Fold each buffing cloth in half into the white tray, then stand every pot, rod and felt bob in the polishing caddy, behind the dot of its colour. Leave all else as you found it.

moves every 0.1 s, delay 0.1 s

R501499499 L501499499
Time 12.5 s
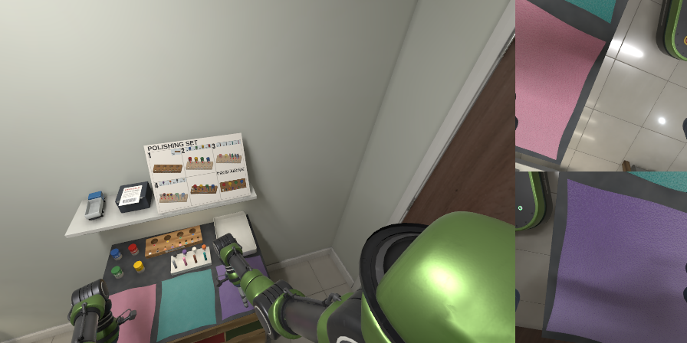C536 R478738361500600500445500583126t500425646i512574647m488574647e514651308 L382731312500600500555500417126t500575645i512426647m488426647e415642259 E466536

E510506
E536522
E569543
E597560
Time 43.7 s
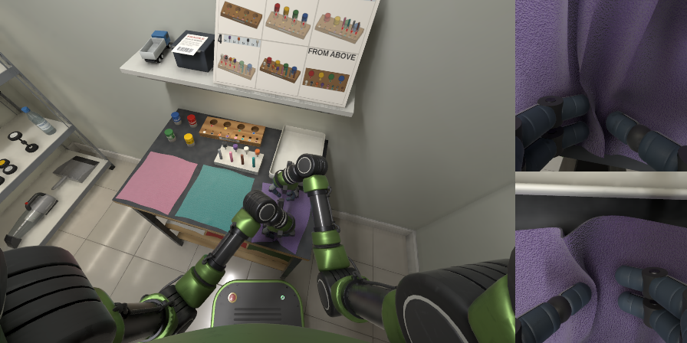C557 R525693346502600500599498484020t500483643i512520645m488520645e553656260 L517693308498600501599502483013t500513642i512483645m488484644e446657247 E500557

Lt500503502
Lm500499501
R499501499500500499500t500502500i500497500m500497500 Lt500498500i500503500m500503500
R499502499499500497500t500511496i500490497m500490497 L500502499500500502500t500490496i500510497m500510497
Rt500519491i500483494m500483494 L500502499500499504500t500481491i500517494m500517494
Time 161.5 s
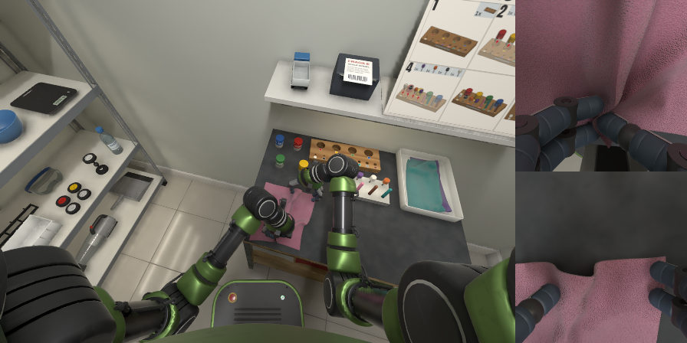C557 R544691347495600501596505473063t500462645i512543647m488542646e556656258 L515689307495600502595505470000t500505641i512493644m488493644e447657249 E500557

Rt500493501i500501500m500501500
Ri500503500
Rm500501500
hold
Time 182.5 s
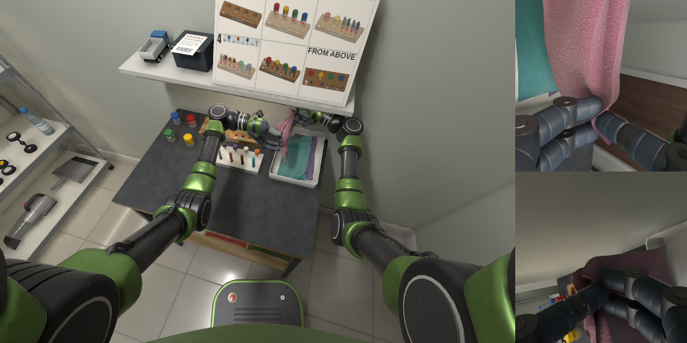C557 R539655420445556562552581472000t500497641i512507645m488508645e564642295 L520655379575564484562424482000t500505641i512493645m488492645e454634305 E500557

hold
hold
hold
hold
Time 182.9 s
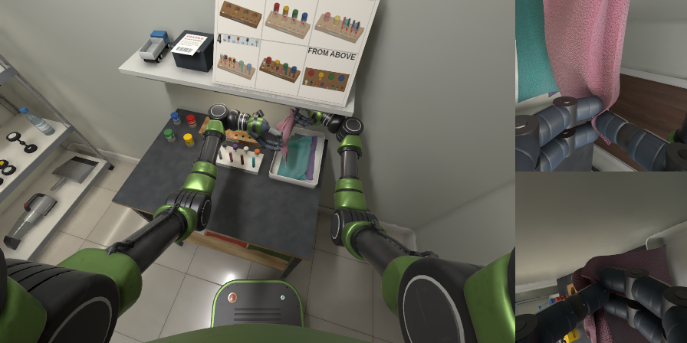C557 R539655420445556562552581472000t500497641i512507645m488508645e564642295 L520655379575564484562424482000t500505641i512493645m488492645e454634305 E500557

hold
R500500499 L499500499
R500501499499500499500 L499501499
R500503500499501498500 L498503500501500501500
R500504500499501497500 L498505500501500503500
R501507500499501496500 L498507501501500504500
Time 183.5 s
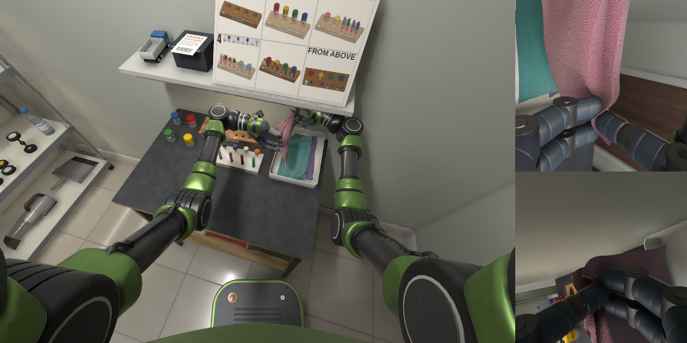C557 R540656420446558562553580471000t500497641i512507645m488508645e564642295 L520656379574565484563424482000t500505641i512493645m488492645e454634306 E500557

R502509499498502495500 L499509501502500505500
R502510499498502495500 L499510501502500505500
R502510499498502494500 L499511500502500506500
R503511499498501494500 L499511500502500506500
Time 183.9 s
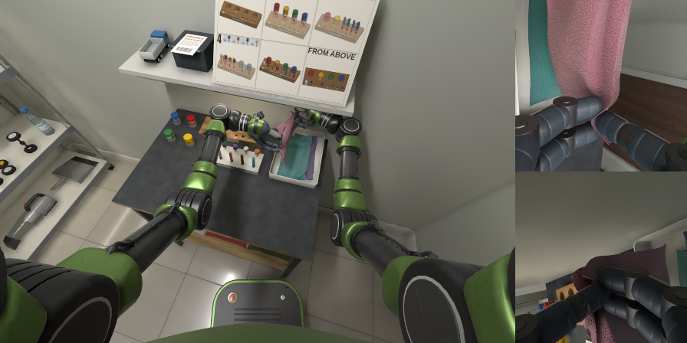C557 R540660420451562561556576469000t500497641i512507645m488508645e563642295 L519660380570569485567428481000t500505641i512493645m488492645e454634306 E500557

R503511499498501494500 L500511500502500506500
R503511499498501494500 L501511499502500506500
R503511499498500494500 L502512498502500506500
R504512498498500494500 L503512497502499506500
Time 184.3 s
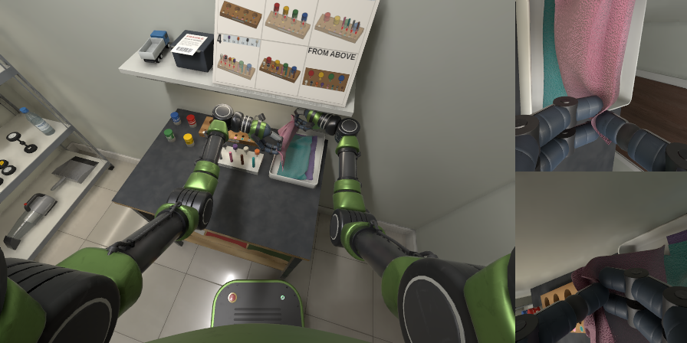C557 R542664420456566560561571466000t500497641i512507645m488508645e563642295 L519664380565575487572434479000t500505641i512493645m488492645e455634306 E500557

R505512497498500494500 L505512496503499506500
R506512497498500493500 L507512496503499506500
R507512497499500493500 L509512495504499506500
R507512497499500493500 L510512495504499506500
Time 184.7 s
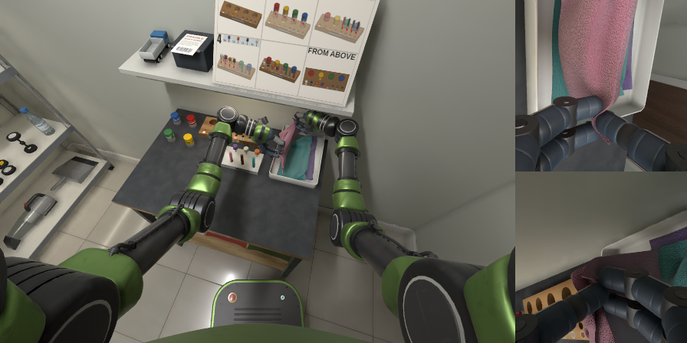C557 R544669419461571558567566465000t500497641i512507645m488508645e563642295 L521669380560580490577440478000t500505641i512493645m488492645e457635304 E500557

R507512497498500494500 L511512494503499506500
R507512497498500494500i500485493 L511511495503499506500
R508511497498500493500 L511511495503500507500
R508511497498501493500 L512511495503500507500
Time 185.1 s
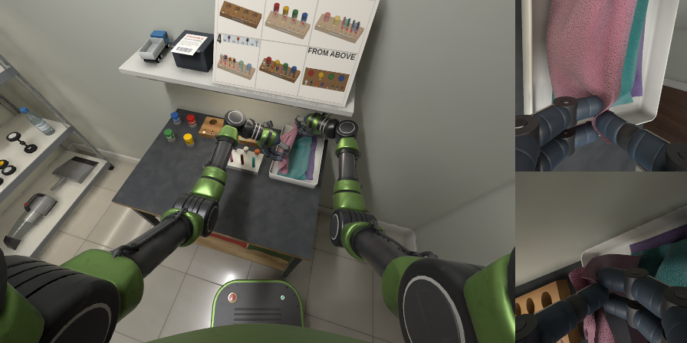C557 R546673419466575557571560464000t500497641i512507645m488508645e563642295 L525673379554584493581446477000t500505641i512493645m488492645e459636302 E500557

R508511497497501493500 L512511494503500507500
R508511497497501493500 L513511493503499508500
R508510496497501493500 L514511493504499508500
R508510496497501492500 L515511493504500509500
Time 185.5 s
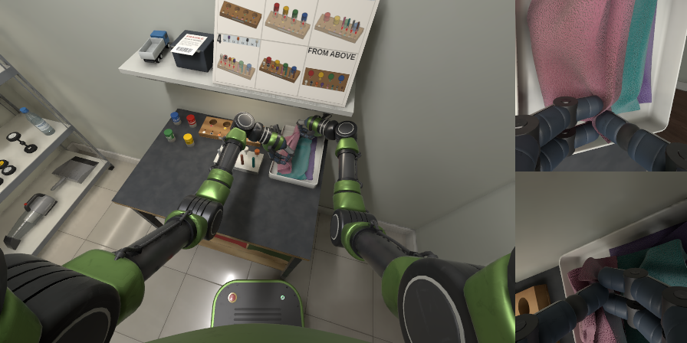C557 R549677418473579555576553461000t500497641i512506645m488508645e563642295 L529677377546589496586455475000t500505641i512493645m488492645e463637300 E500557

R508510496497501492500 L515511492503500509500
R508510497496501492500 L515510492503500509500
R508510497496501492500 L514510493503500509500
R508509497497501492500 L514509493504500509500
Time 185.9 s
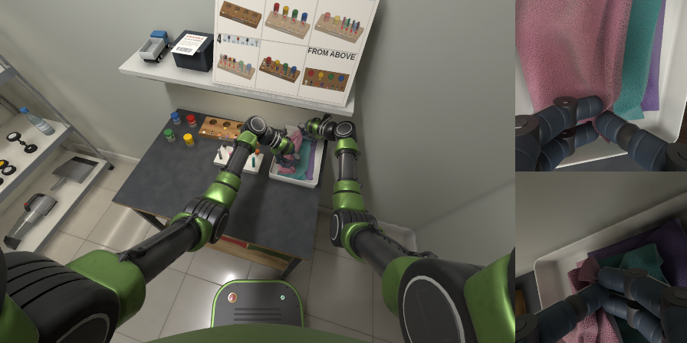C557 R553681417481584551580544458000t500497641i512506644m488508645e563642295 L535682375536593500590465474000t500505641i512493645m488492645e467637299 E500557

R507509496497500492500 L514509493504500510500
R507508496497500492500 L514508493504500510500
R507508496496500491500 L514508493504500511500
R507508497496500491500 L514508493504500510500
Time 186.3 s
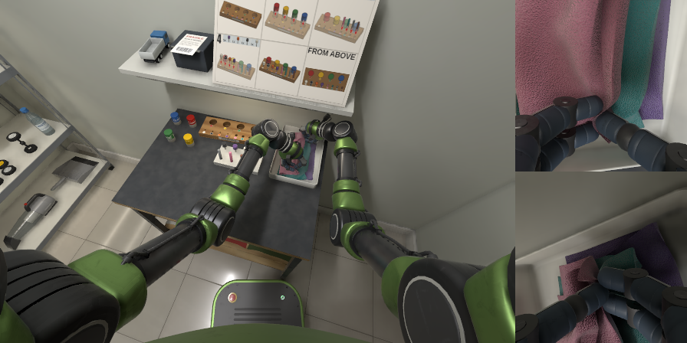C557 R556685415489587548583535457000t500497641i512506644m488508645e563642295 L539685373525597504593477473000t500505641i512493645m488492645e471636298 E500557

R507507497497500491500 L514507493504500510500
R506506497497500491500 L512505494504499509500
R506504497498500492500 L510504495504500508500
R504503498498500493500 L507503496503500507500
